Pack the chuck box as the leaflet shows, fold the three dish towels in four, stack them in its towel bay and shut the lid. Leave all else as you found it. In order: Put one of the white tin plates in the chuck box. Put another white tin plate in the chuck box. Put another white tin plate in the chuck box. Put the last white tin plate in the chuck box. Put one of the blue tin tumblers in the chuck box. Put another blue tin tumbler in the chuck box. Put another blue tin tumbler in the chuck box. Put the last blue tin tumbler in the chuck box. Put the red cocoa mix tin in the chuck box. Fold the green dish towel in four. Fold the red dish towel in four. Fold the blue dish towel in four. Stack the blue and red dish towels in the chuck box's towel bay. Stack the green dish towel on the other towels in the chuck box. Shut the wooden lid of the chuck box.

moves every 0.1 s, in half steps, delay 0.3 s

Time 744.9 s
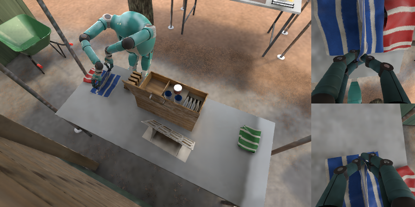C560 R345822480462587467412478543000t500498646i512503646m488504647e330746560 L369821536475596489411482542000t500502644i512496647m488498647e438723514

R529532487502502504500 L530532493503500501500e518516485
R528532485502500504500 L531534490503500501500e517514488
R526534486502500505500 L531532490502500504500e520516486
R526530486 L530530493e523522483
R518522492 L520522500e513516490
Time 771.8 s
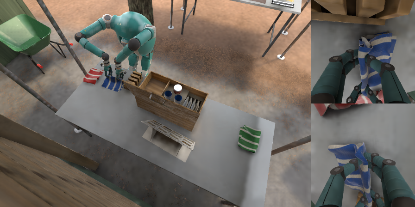C560 R366835524490597478541524588000t500492646i512508647m488509647e313751574 L397833509489597479460476412000t500506646i512489647m488491647e450721508

R518508534 L518506534504500498500
R508506518 L509506516
hold
hold
hold
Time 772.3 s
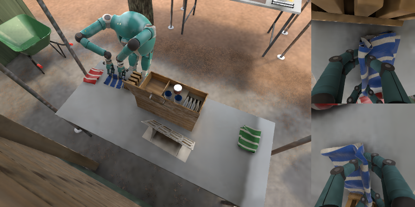C560 R371837533492598481541521589000t500492646i512508647m488509647e313752574 L401835519491598481459479411000t500506646i512489647m488491647e449721509

R500500500t500514492i500491495m500490495 L501500502t500485492i500511495m500512494
R501500502t500501497i500502498m500501498 Lt500500497i500500498m500500498
R502500504t500486499i500515500m500513500 L502498504t500516499i500488499m500486499
R502498505t500480501i500518501m500517501 L502498505t500521500i500484500m500482500
R503496507502500499500t500480501i500517501m500517501 L502496505t500521501i500484501m500482501
R504492509t500490500m500509500 L503492507502500499500t500511501i500491501m500490501
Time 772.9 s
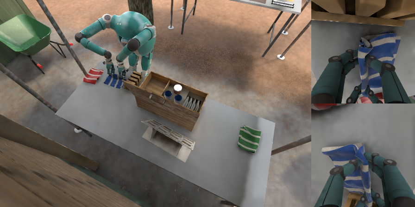C560 R371837533491598481541521589001t500491645i512509645m488510646e313752574 L402835519491598481459479411001t500507645i512488646m488491646e449722509

R506486513502500499500t500497500i500504500 L505488511t500504500i500497500m500496500
R507482515504500498500m500501500 L507484515504500498500e502482505
R507472516505500498500 L507476516505500498500e504472509
R506460513505500498500 L507466515505500498500e511470506
R501444502505500498500 L502450504505500498500e524464504
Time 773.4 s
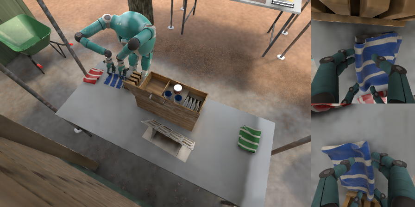C560 R372835536492598482541519589038t500472645i512527646m488527646e313751574 L403833521492598482459480411038t500528646i512473647m488473647e450720509

R494438496507500497500e499478507 L499442494507500497500e533464505
R484428479507500497500e488456517 L487432475505500498500
R469444477509500496500e490460516 L482446466507500497500
R462440465507500497500 L476442456507500497500
R464448470509500496500 L478450457509500496500
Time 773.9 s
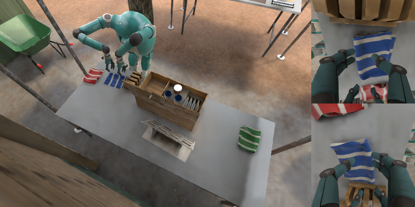C560 R372821537494599488542514590038t500472646i512527647m488527646e311744576 L403821523494599488459486410038t500528645i512473646m488473647e455711511

R478466481 L486468474
hold
hold
hold
hold
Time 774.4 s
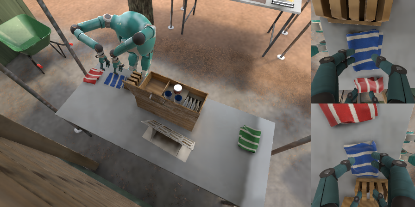C560 R365809530498600494542507591038t500472646i512527647m488527646e309736580 L399809514497600494458493409038t500528645i512473646m488473647e462709510

R480504494t500496500i500504500m500504500 L487504501499514498500t500504500i500496500m500496500
R460506490502498499500t500487500i500512500m500513500 L476506505501530497500t500513500i500487500m500487500
R448506488504498498500t500479500i500520500m500520500 L470508507501536497500t500520500i500479500m500480500
R451504489502498499500 L472506506502536499500
R453504489502498499500m500511500 L475508507502536499500i500489500
R453506489503496501500 L473506508499534498500
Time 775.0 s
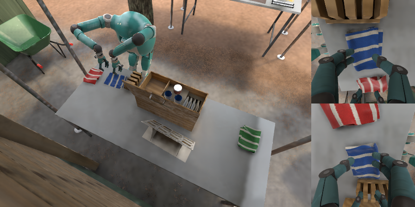C560 R361810529498600494542506591045t500468646i512531647m488531647e308736582 L396810515497600495449494414046t500532646i512469646m488469647e459711510

R451506489503498501500 L472508506499534498500
R451506489502498499500 L472508506502536499500
R453504489502498499500 L472508506502536499500
R453504489502498499500 L472506506500534500500
R454504490502496499500e495498509 L472506506499534498500
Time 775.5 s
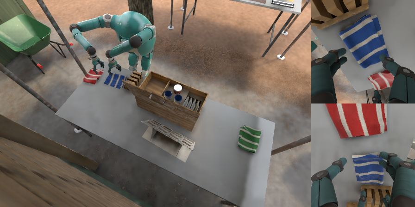C560 R347811526498600497540504592079t500451646i512547647m488548647e304738587 L389812517498600497423496436079t500549646i512452647m488453647e453716509

R454506490 L473508508501536497500
R455508488503498501500 L473510508502536499500
R455512488503498501500 L474510505500534500500
R457516489502498499500 L474514505500534500500
R457522489500498500500 L472518506500536500500
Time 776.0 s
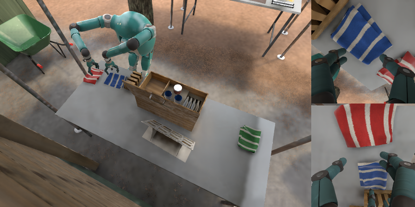C560 R335813523500600498537502593079t500451646i512547647m488548647e302738590 L381814519499600499406499465079t500549646i512452647m488453647e447722510

R462528489500498500500 L472522506500536500500
R465530490500498500500 L474524505500534500500
R466532489500496500500 L476530505500534500500
R466534489 L476534505500536500500
R466534489 L473536504500536500500
